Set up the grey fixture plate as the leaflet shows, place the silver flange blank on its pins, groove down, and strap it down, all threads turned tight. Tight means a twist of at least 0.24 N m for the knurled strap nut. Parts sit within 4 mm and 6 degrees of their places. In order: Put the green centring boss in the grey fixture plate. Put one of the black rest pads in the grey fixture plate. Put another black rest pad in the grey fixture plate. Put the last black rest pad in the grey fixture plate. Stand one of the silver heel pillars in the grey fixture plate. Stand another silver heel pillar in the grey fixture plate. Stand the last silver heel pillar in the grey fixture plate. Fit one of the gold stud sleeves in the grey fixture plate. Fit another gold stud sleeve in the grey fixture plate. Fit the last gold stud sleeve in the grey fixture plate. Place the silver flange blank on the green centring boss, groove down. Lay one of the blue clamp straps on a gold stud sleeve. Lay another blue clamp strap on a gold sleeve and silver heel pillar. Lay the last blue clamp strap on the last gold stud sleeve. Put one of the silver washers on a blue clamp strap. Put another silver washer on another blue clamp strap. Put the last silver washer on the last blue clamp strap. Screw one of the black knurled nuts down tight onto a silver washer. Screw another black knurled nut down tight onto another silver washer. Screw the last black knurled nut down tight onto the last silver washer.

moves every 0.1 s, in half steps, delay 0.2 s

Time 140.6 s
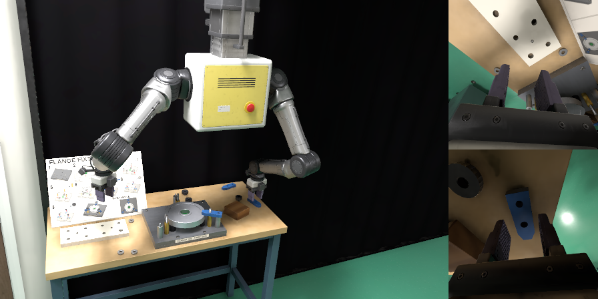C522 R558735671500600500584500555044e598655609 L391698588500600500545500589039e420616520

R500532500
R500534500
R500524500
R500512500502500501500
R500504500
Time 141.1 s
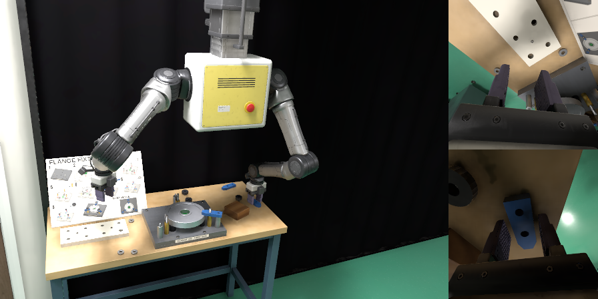C522 R558740671500600500584500555044e597656610 L391698588500600500545500589039e420617520

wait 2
R500500500500500500460
R500500500500500500460
R500500500500500500460
R500500500500500500461
hold
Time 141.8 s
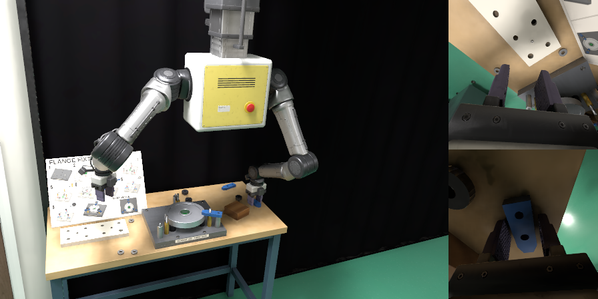C522 R558742671500600500584500555040e597657610 L391698588500600500545500589039e420617520

hold
hold
Re526496523
Re553490546
Re560488557
Re556488560
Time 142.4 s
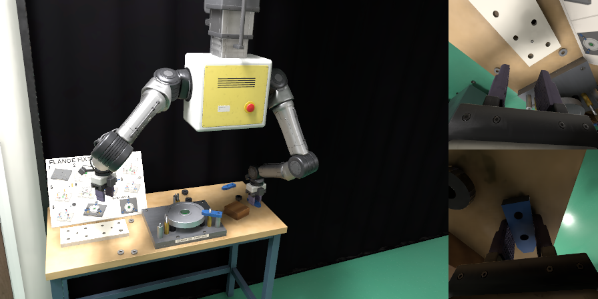C522 R558742671500600501584500555030e599656612 L391698588500600500545500589039e420616520

Re550486564
Re545486567
Re541486567
Re536486569
Re528484566 L500500500
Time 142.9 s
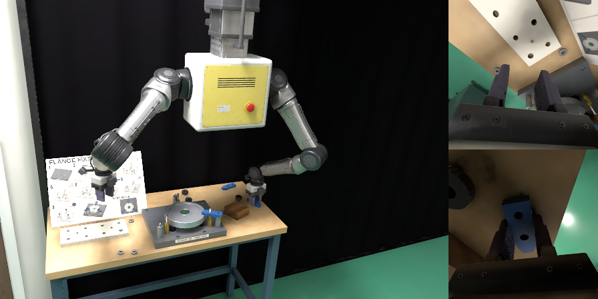C522 R558742671500600501584500555030e613653628 L391698588500600500545500589039e420616520

R502498501e519488546
R500494500
R498480499
R498460499
R490432498
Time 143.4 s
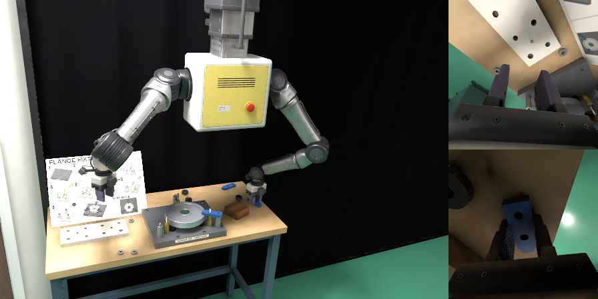C522 R558741671500600500584500555030e619650641 L391698588500600500545500589039e420617520

R477410493
R455406483500502500500
R435410475500504500500
R416422468498506499500
R404436466500506500500
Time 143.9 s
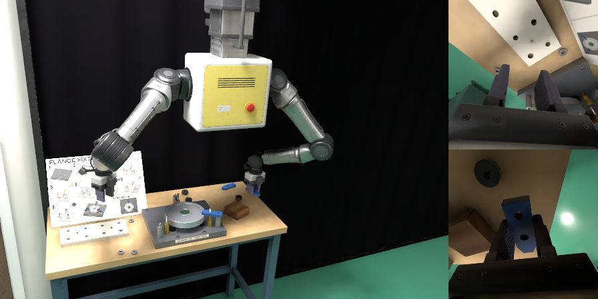C522 R553723670500600501584500554030e623646640 L391698588500600500545500589039e420617520

R397450463500506500500
R395460460500506500500
R392468459500506500500
R390476458500508500500
R388482457499506502500e392538476
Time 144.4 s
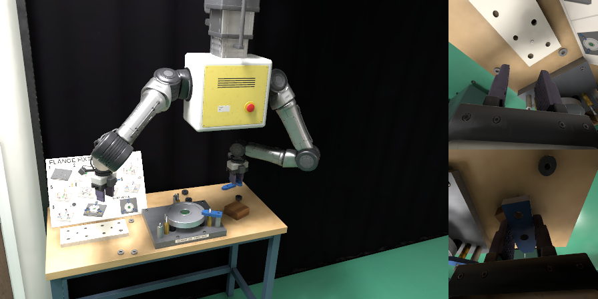C522 R528706660500600500587500550030e605659633 L391698588500600500545500589039e420617520

R388486457499506502500e392530480
R390488458500506500500e391522478
R388492457500506500500e392512476
R388496457499508502500e393506476
R390500458499508502500
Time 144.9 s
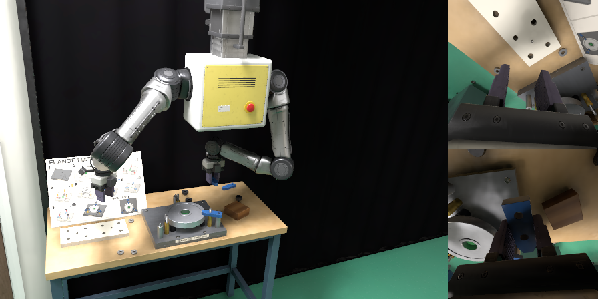C522 R498702649500600500590499544030e576668626 L391698588500600500545500589039e420617520

R399506462500506500500
R414512467500504500500
R444520479
R474526490499502502500
R493520497
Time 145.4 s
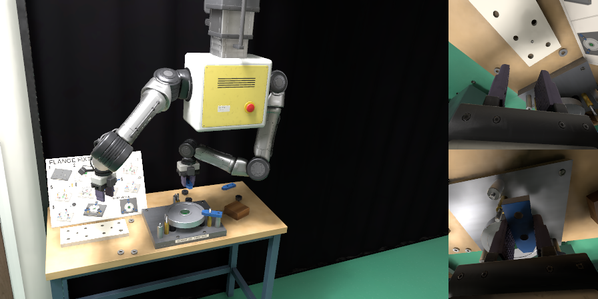C522 R470703638501600500592499539030e549668620 L391698588500600500545500589039e420617520

R500508500
hold
hold
hold
Re504504519
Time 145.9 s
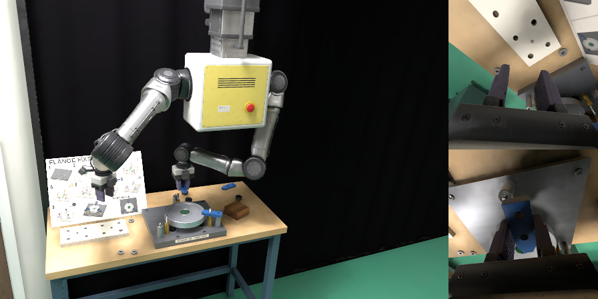C522 R467707637500600500593500538030e547668620 L391698588500600500545500589039e420617520

Re505508536
Re505510543
R491502496e493506529
R473504487e476500512
R467506485500498500500e470496506
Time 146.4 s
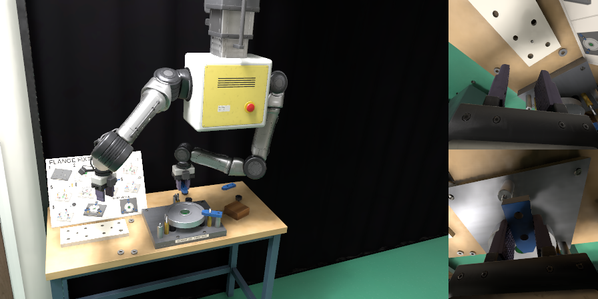C522 R467707637500600500593500538030e548669626 L391698588500600500545500589039e420617520

R476508489e479498509
R491512496e491500512
R498512499
R498510499
R500510500
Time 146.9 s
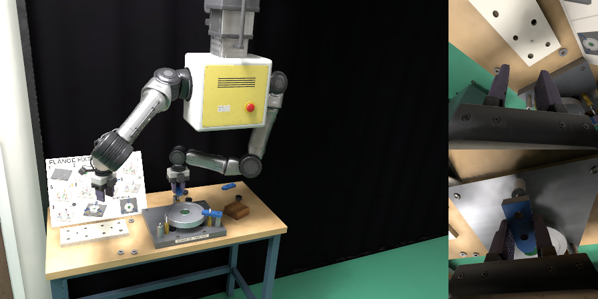C522 R461710634500600500592500539030e543669629 L391698588500600500545500589039e420617520

R500508500
hold
hold
R500500500
R500512500
R500522500
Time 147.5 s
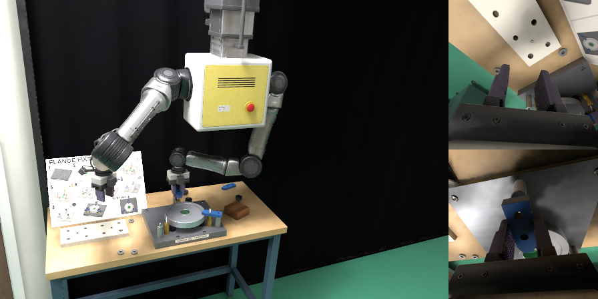C522 R461713634500600500592500539030e543669629 L391698588500600500545500589039e420617520

R500522500
R500518500
R500516500
R500514500
R500508500
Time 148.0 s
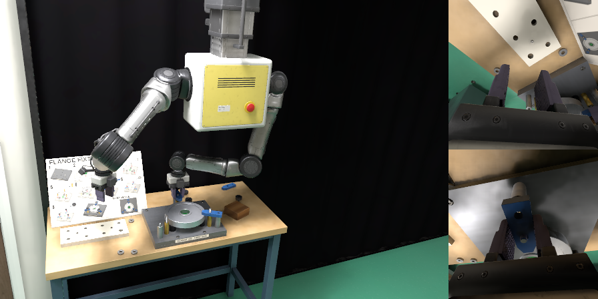C522 R461717634500600500592500539030e543669629 L391698588500600500545500589039e420616520

hold
hold
R500500500500500500514
hold
hold
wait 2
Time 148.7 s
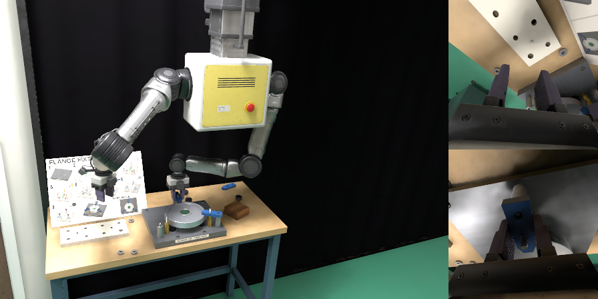C522 R461719634500600501592500538030e543669629 L391698588500600500545500589039e420616520

hold
R500496500
R500478500
R501458503
R512448513496490499500
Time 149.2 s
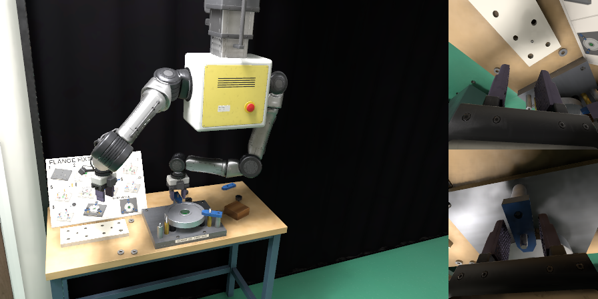C522 R461719634500600500592500538044e543669629 L391698588500600500545500589039e420617520

R525450529495478496500
R547462556492462493500e528514560
R565476576486446491500e539514588
R577490589485436488500
R580498593487434484500
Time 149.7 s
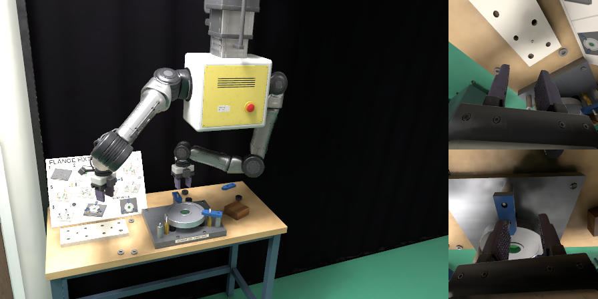C522 R468707642504600496582499557044e546670635 L391698588500600500545500589039e420617520

R580502595487432482500
R580504595490434481500
R581508597493434480500
R581510597495434479500
R580512599497434480500e549464602
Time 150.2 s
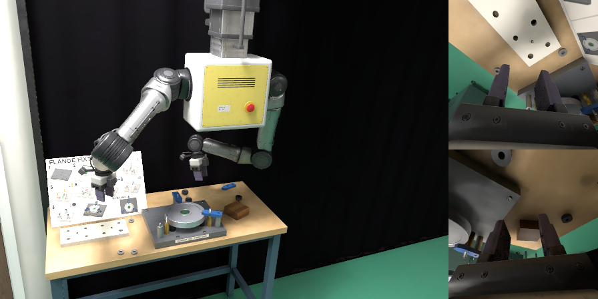C522 R490707667523597493534499594044e559670662 L391698588500600500545500589039e420617520

R579516596499434480500e549458596
R579522596502434479500
R575528595503436480500
R569540593506440483500
R565552587508444484500
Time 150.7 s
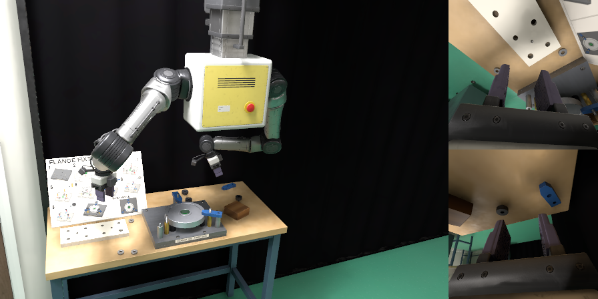C522 R511711693540591512472500596044e572660688 L391698588500600500545500589039e420617520

R553566567507454488500
R535574548505468493500
R517564524503482497500
R505546508
R500524500
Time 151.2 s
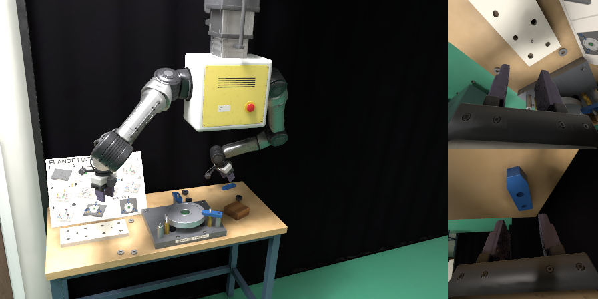C522 R525728712541585534436500577044e580653697 L391698588500600500545500589039e420617520

hold
hold
hold
hold
R498518499
R499534497
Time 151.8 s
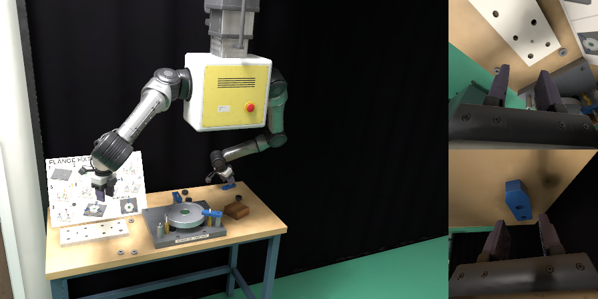C522 R525732712540585534435500576044e579654696 L391698588500600500545500589039e420617520

R497534497
R500524500
R499514502
hold
hold
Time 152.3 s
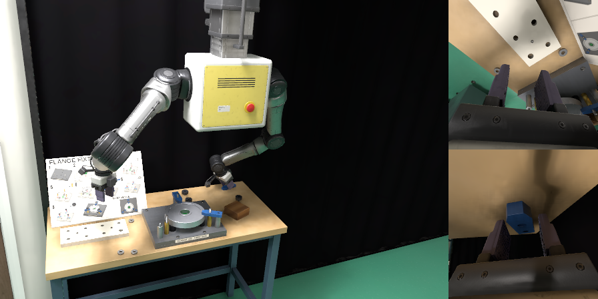C522 R525739712540585534435500576044e576656694 L391698588500600500545500589039e420617520

hold
R502500501500500500460
R500500500500500500460
R500500500500500500460
hold
R500500500500500500460
R500500500500500500467
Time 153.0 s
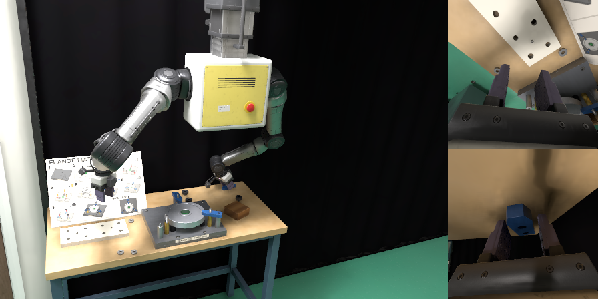C522 R525739712540585534435500576038e575656694 L391698588500600500545500589039e420617520

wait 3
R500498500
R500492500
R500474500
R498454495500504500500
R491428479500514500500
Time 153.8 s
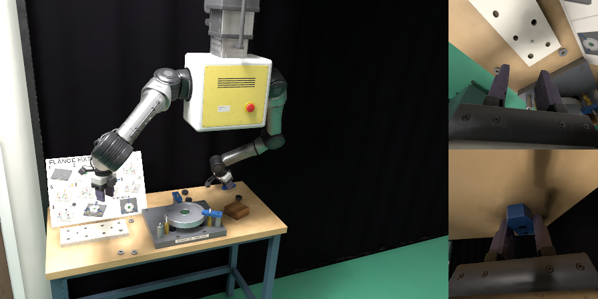C522 R525739712540585534435500576030e576656694 L391698588500600500545500589039e420617520

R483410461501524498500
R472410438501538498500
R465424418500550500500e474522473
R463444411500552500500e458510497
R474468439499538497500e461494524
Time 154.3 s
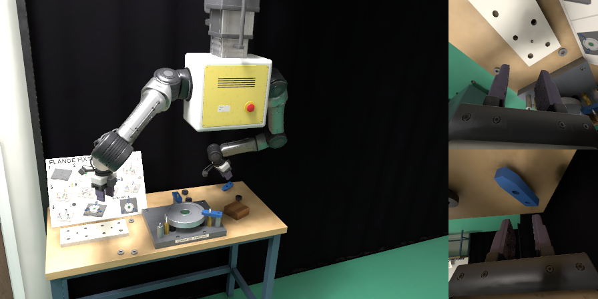C522 R522719704545585527449499586024e578655694 L391698588500600500545500589039e420617520

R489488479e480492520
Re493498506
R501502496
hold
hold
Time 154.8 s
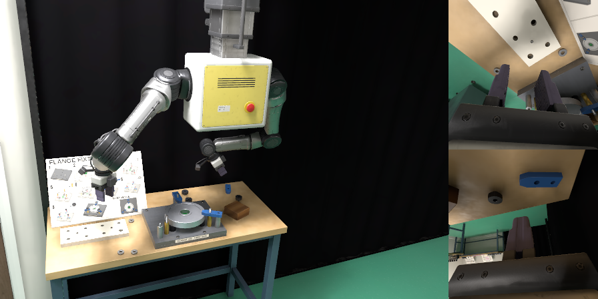C522 R516712691551585514473500596000e572656696 L391698588500600500545500589039e420617520

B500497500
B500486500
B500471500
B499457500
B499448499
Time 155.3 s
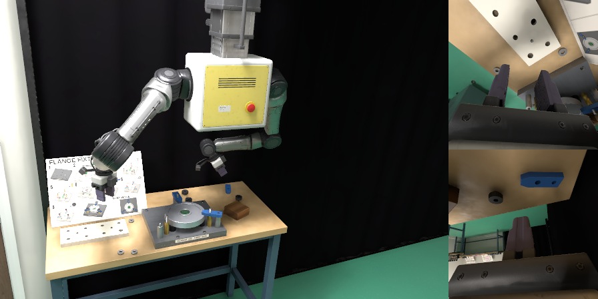C522 R517712692551585514473500596000e574656696 L392697588500600500545500589039e422617521

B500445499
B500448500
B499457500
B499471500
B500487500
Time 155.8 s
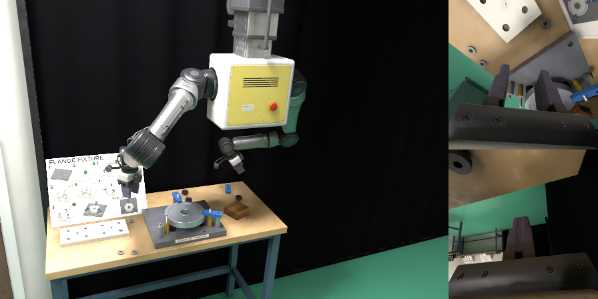C522 R543712702552585514474500596000e598656706 L417698599500600500545500589039e446617531

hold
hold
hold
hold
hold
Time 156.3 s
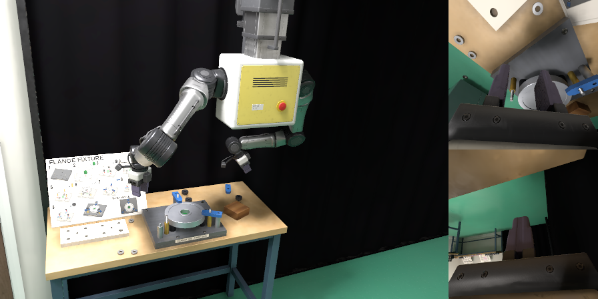C522 R549712705551585514474500596000e605656709 L424698601500600500545500589039e453617534

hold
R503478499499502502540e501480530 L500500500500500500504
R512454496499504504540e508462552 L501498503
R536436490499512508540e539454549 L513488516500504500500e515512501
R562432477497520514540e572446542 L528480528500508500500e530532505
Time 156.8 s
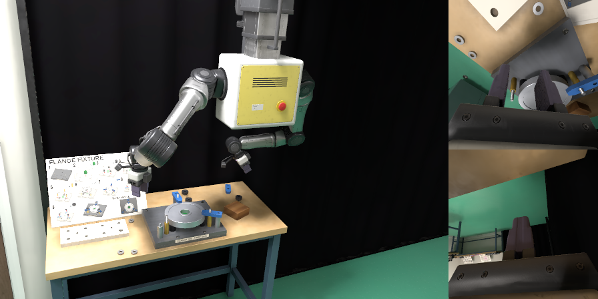C522 R550710704551585513474500597000e605655711 L424698601500600500545500589039e453617534

R589440468497526520540e598430542 L551482547500516500500e541556516
R603454466498532523540e619422526 L568488569500522500500e524562526
R611468461497536525540e640428491 L580492582500524500500
R611480457498538527500e652428460 L582496583500524500500
R613488457500538528500e655420435 L585498586500526500500
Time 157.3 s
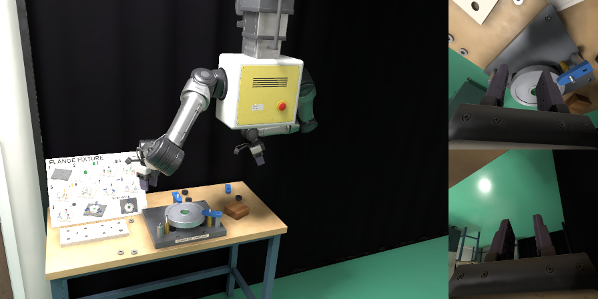C522 R568695699539592504493499600035e626638722 L434694612500600500555500584043e459626537

R612492464503536527500 L586502589500528500500e474566569
R612498464505536526500 L584504588501526498500e481570578
R608502464507536526500 L583504585501526498500
R598510469508532524500 L583504585500526500500
R580518475507526520500 L585508586498526499500
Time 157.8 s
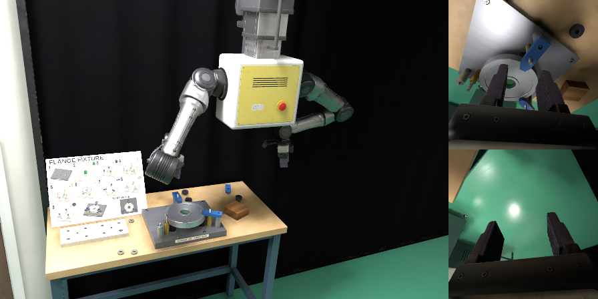C522 R597692688515599496527500596066e664615707 L456694635499600500573500568043e455644553

R546528486504516512500 L582510587501526498500
R520530493 L582510587501526498500
R503520497 L581512586500526500500
R501508498500500500500 L582516587500526500500
R502500501 L585522586501526498500
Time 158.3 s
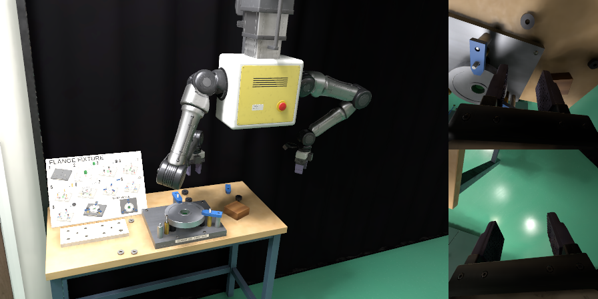C522 R615697682500600500546500589066e675598698 L479696658500600500588500548043e461662579

L584526583501526498500
L580530582500526500500
L580534582500526500500
L579544579501524498500
L574554575501522498500
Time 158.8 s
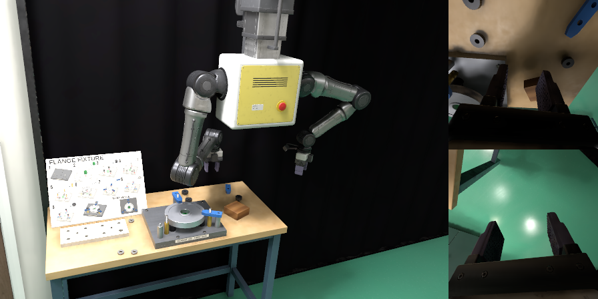C522 R615698682500600500546500589066e675598698 L501702681499600500597501526043e473671606

L567568571501520498500
L560578561501518498500
L543588544501514498500
L526588527503510499500
L511574511
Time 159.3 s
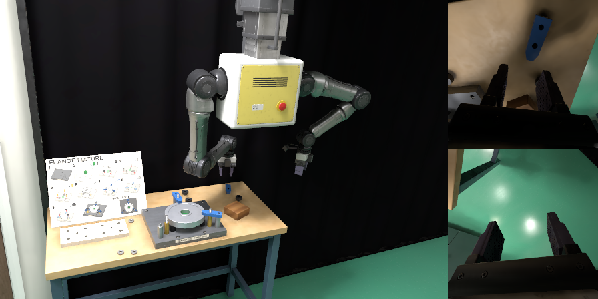C522 R615698682500600500546500589066e675598698 L521718701500600499600500505043e484671628

L504550501
L499526497
hold
L500502500
hold
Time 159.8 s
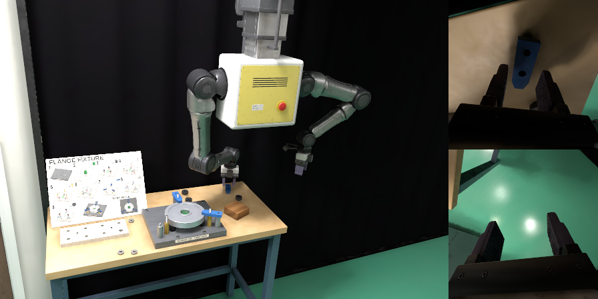C522 R615698682500600500546500589066e675598698 L524734704500600500600500501043e488670633

L500504500
L500518500
L499530502497500501500
L499532502
L499526502
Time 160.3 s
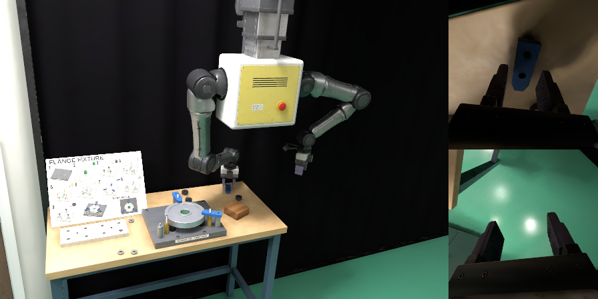C522 R615698682500600500546500589066e675598698 L524736704500600500600500501043e488670634

hold
L500504500
L500500500
hold
hold
hold
